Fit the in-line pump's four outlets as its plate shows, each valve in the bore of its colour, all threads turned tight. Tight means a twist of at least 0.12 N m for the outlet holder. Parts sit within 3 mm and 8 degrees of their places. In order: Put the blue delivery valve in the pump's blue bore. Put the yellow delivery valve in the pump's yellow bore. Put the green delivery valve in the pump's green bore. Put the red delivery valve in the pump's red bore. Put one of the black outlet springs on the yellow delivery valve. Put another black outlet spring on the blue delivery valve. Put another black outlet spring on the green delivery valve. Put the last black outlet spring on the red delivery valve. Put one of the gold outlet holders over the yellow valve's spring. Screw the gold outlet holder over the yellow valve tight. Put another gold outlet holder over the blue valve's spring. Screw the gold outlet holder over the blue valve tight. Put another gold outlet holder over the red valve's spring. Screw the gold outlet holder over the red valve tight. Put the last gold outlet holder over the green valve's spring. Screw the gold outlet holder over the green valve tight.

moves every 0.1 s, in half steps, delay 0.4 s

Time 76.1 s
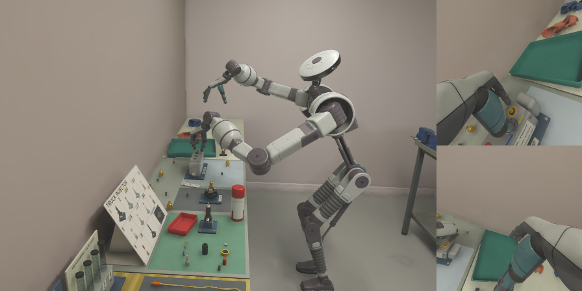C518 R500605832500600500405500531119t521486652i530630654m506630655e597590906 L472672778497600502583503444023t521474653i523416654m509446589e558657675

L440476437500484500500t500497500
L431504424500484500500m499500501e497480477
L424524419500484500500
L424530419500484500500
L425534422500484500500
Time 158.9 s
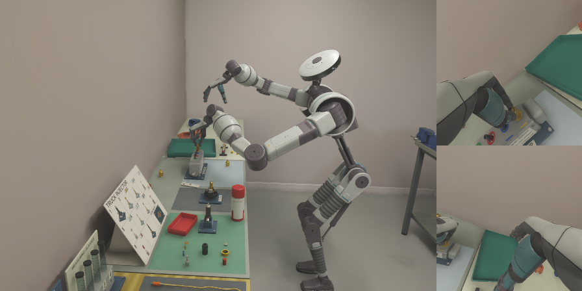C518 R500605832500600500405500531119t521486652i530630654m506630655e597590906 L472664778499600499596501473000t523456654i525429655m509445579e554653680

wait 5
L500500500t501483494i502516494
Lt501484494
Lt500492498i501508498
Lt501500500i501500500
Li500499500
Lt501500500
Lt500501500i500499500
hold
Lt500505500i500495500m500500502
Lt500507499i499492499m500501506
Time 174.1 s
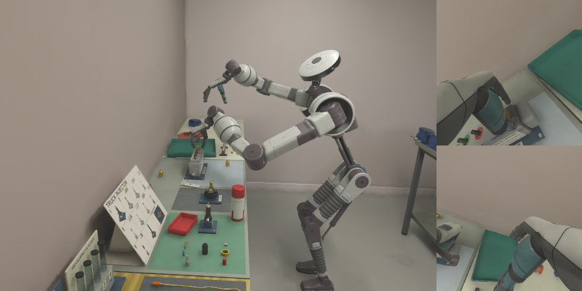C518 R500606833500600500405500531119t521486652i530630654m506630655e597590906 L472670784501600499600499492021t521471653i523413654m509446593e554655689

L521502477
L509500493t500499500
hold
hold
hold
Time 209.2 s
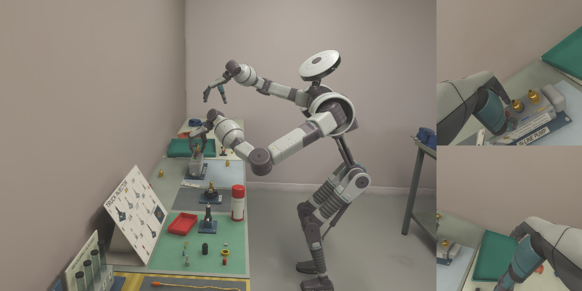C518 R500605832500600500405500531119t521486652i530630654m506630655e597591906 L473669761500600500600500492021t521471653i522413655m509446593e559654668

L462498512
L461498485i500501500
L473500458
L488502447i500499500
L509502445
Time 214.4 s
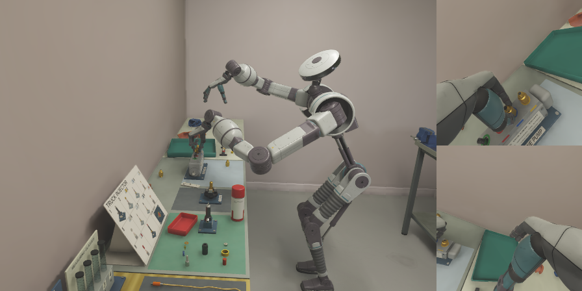C518 R500605832500600500405500531119t521486652i530630654m506630655e597590906 L471670766500600499593500464006t519461653i524424655m509446586e558653668

L500500500502524501500
L500500500501526498500t507465486m500498498
L500500500501526498500
L500500500500526500500
L502500501500526500500
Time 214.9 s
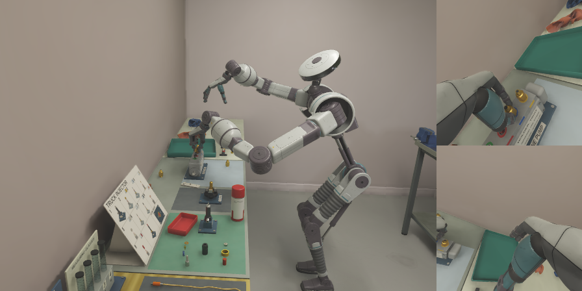C518 R500605832500600500405500531119t521486652i530630654m506630655e597590906 L471670766499600500583500445006t520461653i525424655m509446580e558651665

L501500503500526500500
L501500503501524498500
L502500501501524498500
L502500501501526498500
L501500503500526500500
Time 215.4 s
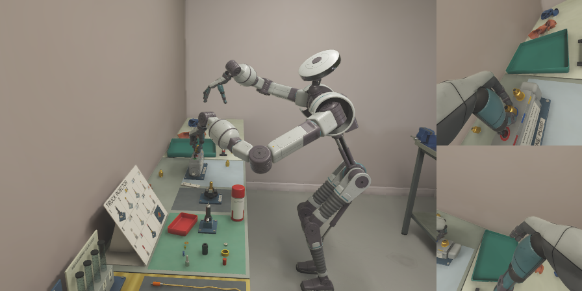C518 R500605832500600500405500531119t521486652i530630654m506630655e597590906 L471670766500600500569500428007t522461653i525423655m509444578e558650664

hold
hold
hold
L500500500500500500500
hold
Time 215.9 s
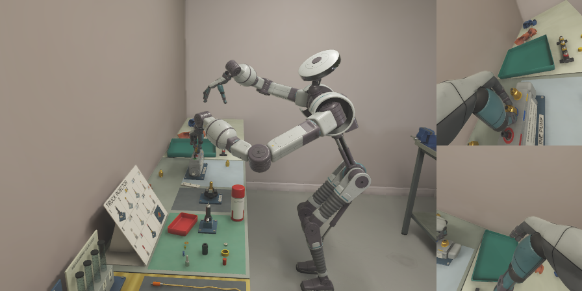C518 R500606832500600500405500531119t521486652i530630654m506630655e597590906 L471670766500600499553500415007t525461653i525424655m509444578e557648665

hold
Lt501465485
hold
hold
hold
hold
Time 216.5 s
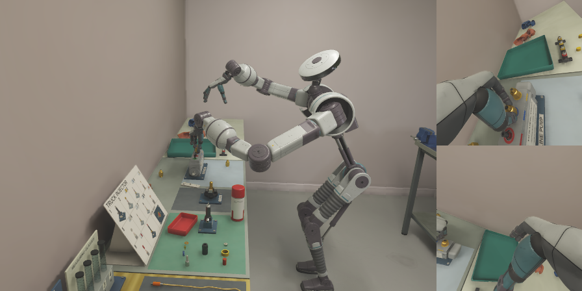C518 R500605832500600500405500531119t521486652i530630654m506630655e597590906 L471670766500600499553500415007t525461653i525424655m509444578e557648665

Lt501475491i504526490
Lt500493498i501508498
Lt500501500i499500500
Li499499500
hold
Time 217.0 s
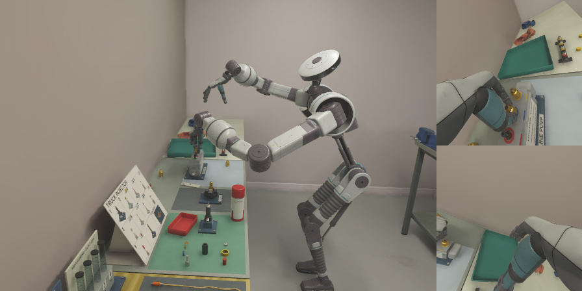C518 R500605832500600500405500531119t521486652i530630654m506630655e597590906 L471670766500600499553500415007t524461653i525424655m509444578e557648665

Lt500500499i500499500
Lt500502500i500497500
Lt499507500i499493499m500501505
Lt498509500i498491499m500500507
Lt498506500i498494500m500500507
Lm500500507
Lm500501506
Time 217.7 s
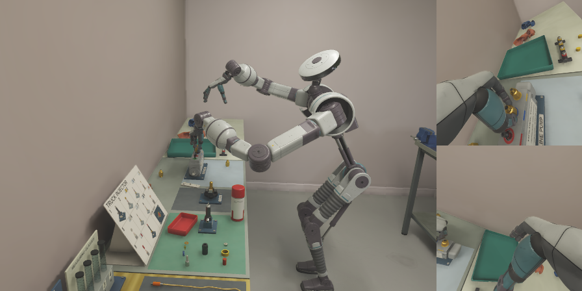C518 R500605832500600500405500531119t521486652i530630654m506630655e597590906 L471670766500600499553500415012t524464653i525420655m509444578e557648665

L500496500m500500503
L502480501500502500500m500500502
L500460500501500498500m500500502
L487446494502494501500
L472450484502486501500m500500502
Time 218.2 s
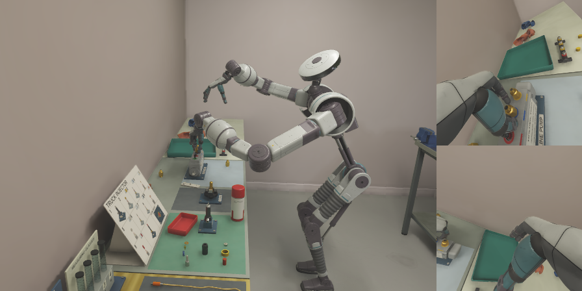C518 R500605832500600500405500531119t521486652i530630654m506630655e597590906 L471670766500600499553500415024t522472653i522412655m509445589e557648665

L446476470500476500500
L423504457500468500500
L412526451501464503500
L411532450500464504500
L414536452500464504500
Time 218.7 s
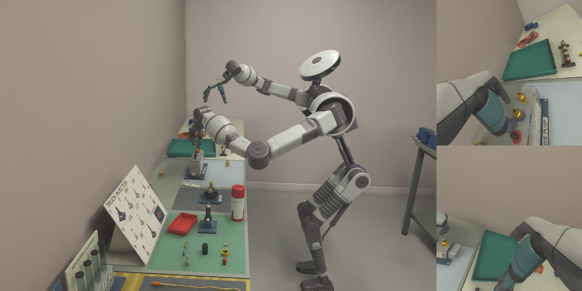C518 R500605832500600500405500531119t521486652i530630654m506630655e597590906 L468660765499600500556501417024t522472653i522412655m509445592e555644665

L415536454500462504500e491494516
L415538454500462504500e490492518
L413538453500464504500
L415542454500464504500
L421544457500464504500
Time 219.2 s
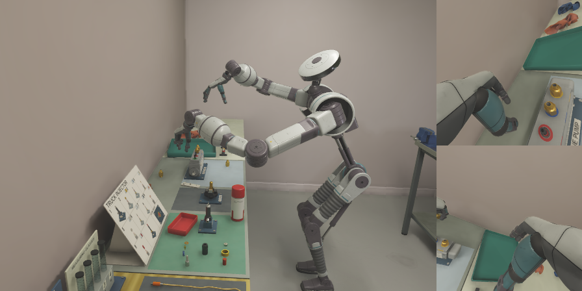C518 R500605832500600500405500531119t521486652i530630654m506630655e597590906 L448665753499600501578501437024t522472653i522412655m509445593e553643668

L430544461500462504500
L444542469498464504500
L463538480498464505500
L478532490499466506500
L491522496500478504500
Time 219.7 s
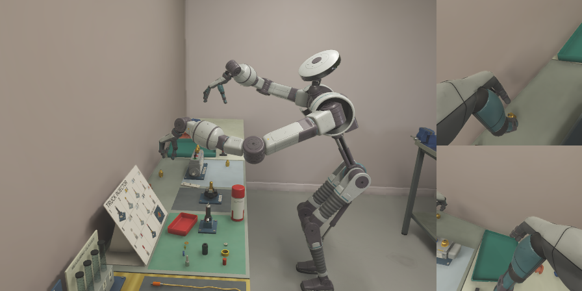C518 R500605832500600501405500531119t521486652i530630654m506630655e597590906 L426675741498600502594503465024t522472653i522412655m509445593e550640676

L496508498499492502500
L500500500
hold
hold
hold
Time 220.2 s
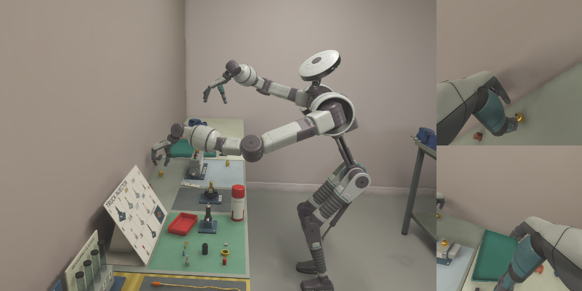C518 R500606832500600500405500531119t521486652i530630654m506630655e597591906 L417683737495600501600505492024t522472653i522412655m509445593e549641683

L500512500t499499500i500503500
L500524500i500501500
L500532500t500491499i501510498m500500498
L500530500t500499500i500502500m499500500
L501528498t500498500m500500501
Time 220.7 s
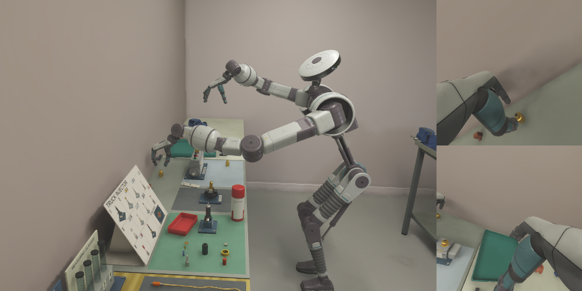C518 R500605832500600500405500531119t521486652i530630654m506630655e597590906 L417683737495600501600505492024t522472653i522412655m509445593e549641683

L501524498t501491498i501509498m500500499
L500518500t500501501i500499500m501500500
L500514500t500502501i500497501m500500501
L500508500m500500501
hold
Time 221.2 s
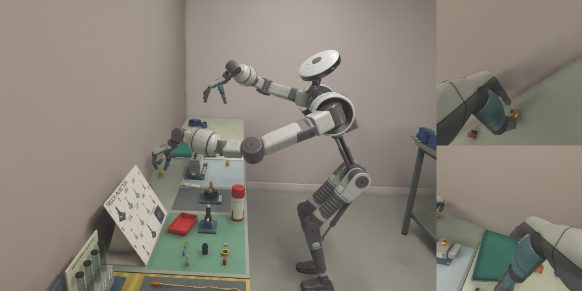C518 R500606832500600500405500531119t521486652i530630654m506630655e597591906 L417691736495600500600505492017t521468653i523416655m508446593e549644684

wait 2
Lt500495500i500505500
Lt500494500i500507500
Lt500494500i501507500
Lt500495500i501507500
Lt500496500i501507500
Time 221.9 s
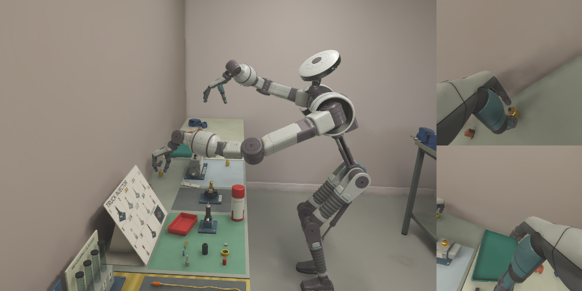C518 R500605832500600500405500531119t521486652i530630654m506630655e597590906 L417693736495600500600505492017t521468653i523416655m509445593e550645684

Lt500496500i501507500
Lt500495500i501507500
Lt500497499i500505498
Lt501491497i501510496m500500497
Lt502484495i503515494m500501496
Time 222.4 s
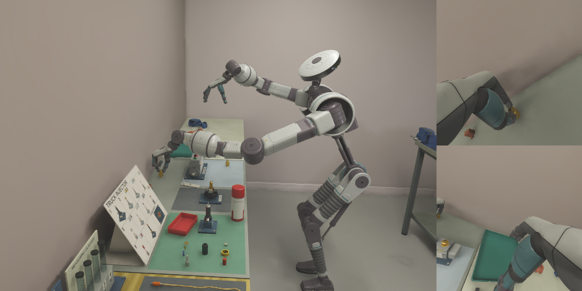C518 R500605832500600500405500531119t521486652i530630654m506630655e597590906 L417693736495600500600505492003t522459653i524427656m509445593e550645684

Lt502483494i503516494m500501496
Lt502483495i503517494m500500496
Lm500500496
Lm500500496
Lm500500496
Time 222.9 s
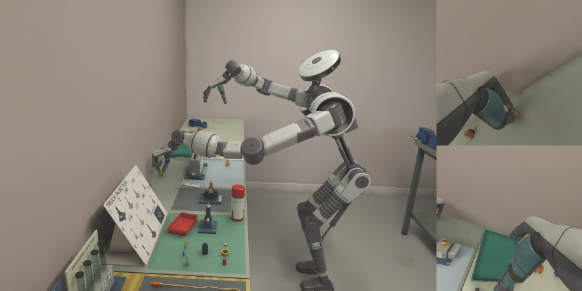C518 R500606832500600500405500531119t521486652i530630654m506630655e597591906 L417693736495600500600505492000t521458653i525430655m509446590e550645684

L500496500
L505480502500498500500t504483495m500500496e498490490
L514460504500494500500
L533442510500492500500
L556438518500492500500m500499498
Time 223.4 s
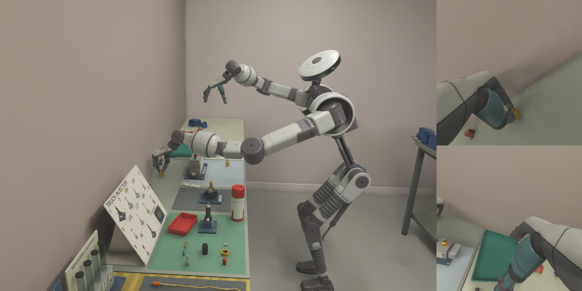C518 R500605832500600500405500531119t521486652i530630654m506630655e597590906 L417693736495600500600505492000t520457653i525430655m509446583e550645684

L573434523500492500500
L581432524499492497500
L585434526499492497500e510500463
L586436529499490497500e509498469
L588438528499490497500e507498475
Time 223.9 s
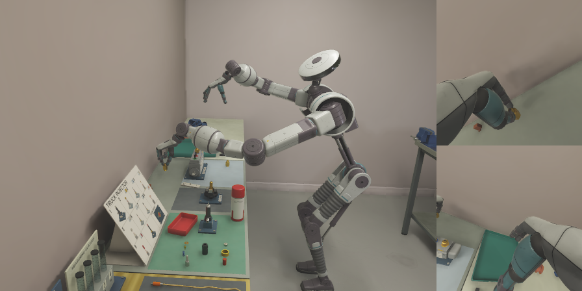C518 R500606832500600500405500531119t521486652i530630654m506630655e597590906 L425681739494600500600506498000t521457653i525430655m509445579e551645678

L590438528501490498500e505498483
L591440527499492497500e504496486
L588442528499492497500e501494494
L584452528500492496500t505483495m500499500e497496501
L573466523500490496500e498500504
